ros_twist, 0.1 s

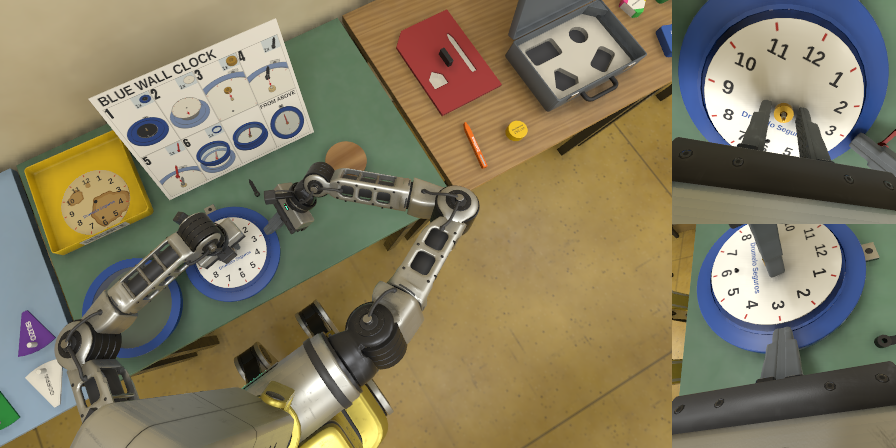R 384 -173 29, 6 71 -70, 100 -7 1, 0. L 393 -62 38, 0 0 -100, 12 -99 0, 30. Base. Camera 114 -180 961, 19 -14 -97, -58 -81 0

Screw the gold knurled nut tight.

right_twist: {linear: {x: 0.000, y: 0.000, z: 0.000}, angular: {x: 0.00, y: 0.00, z: 0.00}}
right_gripper: {position: 0.000}
left_twist: {linear: {x: -0.001, y: -0.002, z: 0.005}, angular: {x: -0.02, y: 0.01, z: 2.06}}
left_gripper: {position: 0.030}
cmd_vel: {linear: {x: 0.000, y: 0.000}, angular: {z: 0.00}}
